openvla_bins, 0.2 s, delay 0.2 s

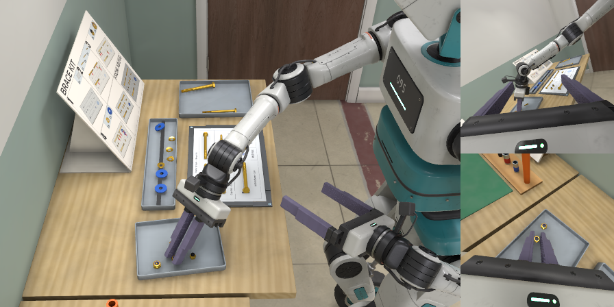R -127 232 1237, -45 87 22, -69 -49 53, 16. L 162 88 1122, -68 -44 59, 70 -15 69, 128. Camera 1017, 2 -75 -66

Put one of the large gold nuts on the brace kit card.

128 122 122 128 128 128 0 128 128 128 128 128 128 255
